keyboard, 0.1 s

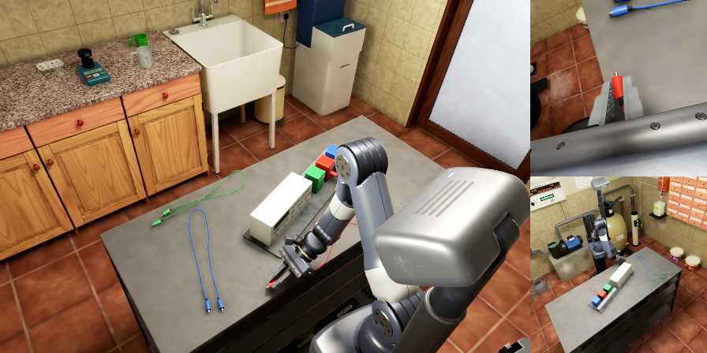R 52 1040 634, -68 62 -39, -49 1 87, 14. Base. Camera 1929, 2 69 73, 100 -2 0

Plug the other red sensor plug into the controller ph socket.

> d9 r8 w13 e4 x13
